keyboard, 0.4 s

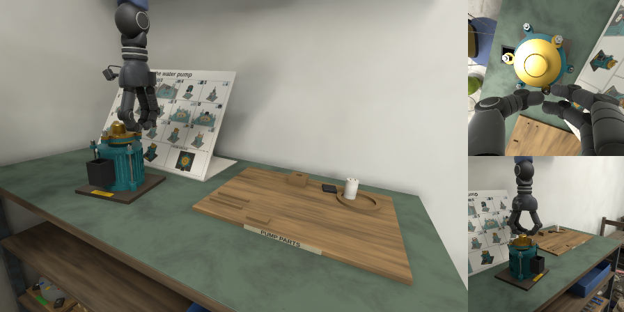R -248 139 627, 0 100 0, 15 0 99, 2, tips 0 -14 158, 15 17 161, -15 4 156. Base. Camera 303, 1 30 95, 100 -4 0

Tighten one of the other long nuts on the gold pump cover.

> a1 w6 q38 z6 index 0 -2 0 middle 0 7 3
